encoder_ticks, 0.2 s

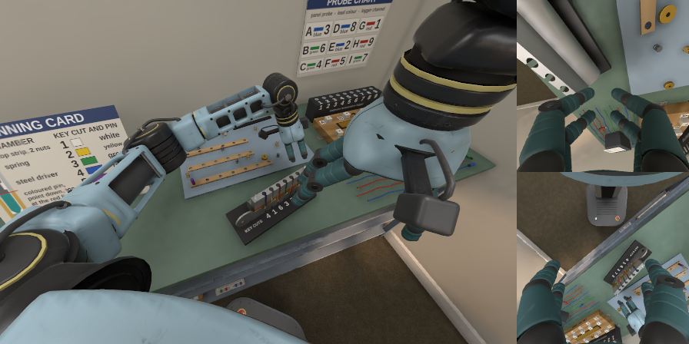R joints 128 29 -81 115 132 -98 2, 282 -44 365, 0 0 -100, 0 100 0, 112, tips 19 -66 131, 19 66 131, -19 66 131, -19 -66 131. L joints 72 25 -65 78 -103 84 70, 573 57 146, 12 -32 -94, 92 38 -1, 22, tips 18 19 131, 19 -19 131, -19 -18 131, -19 19 131. Torso joints 728. Base. Head 20 50. Camera 126 27 573, 60 22 -77, 34 -94 0
3500,2374,1122,3358,3545,931,2073,112,19,-66,131,19,66,131,-19,66,131,-19,-66,131,2865,2330,1312,2934,878,3005,2846,22,18,19,131,19,-19,131,-19,-18,131,-19,19,131,728,0,0,2048,2277,2622

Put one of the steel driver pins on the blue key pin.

3500,2374,1122,3358,3546,931,2073,112,19,-66,131,19,66,131,-19,66,131,-19,-66,131,2867,2304,1307,2788,843,2951,2845,22,18,19,131,19,-18,131,-19,-18,130,-19,19,131,728,0,0,2048,2277,2622
